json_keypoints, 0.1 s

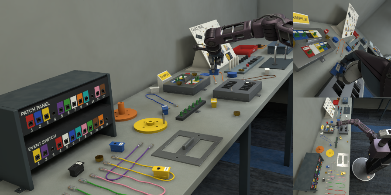R 565 -518 123, 1 -5 -100, 18 -98 5, 16, tips 12 25 104, 19 53 105, 6 53 105, -9 36 47, -18 35 43. Base. Camera 46 978 529, 49 -81 -32, -87 -49 -8
{"arm": {"points": [563.4, -512.1, 242.5, 561.5, -500.4, 121.7, 567.8, -535.5, 123.5], "thumb": [12.0, 24.7, 103.6], "index": [19.2, 52.8, 104.7], "middle": [5.5, 53.1, 104.6], "ring": [-8.8, 35.7, 47.0], "little": [-18.4, 35.3, 43.0]}, "base": [0.0, 0.0, 0.000]}

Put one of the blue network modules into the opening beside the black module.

{"arm": {"points": [563.7, -512.4, 242.1, 563.0, -508.1, 121.7, 566.6, -528.4, 122.8], "thumb": [14.7, 46.3, 95.6], "index": [18.0, 41.2, 100.5], "middle": [4.8, 41.8, 99.2], "ring": [-9.0, 35.9, 46.7], "little": [-18.0, 34.9, 43.0]}, "base": [-6.2, 23.2, -0.106]}
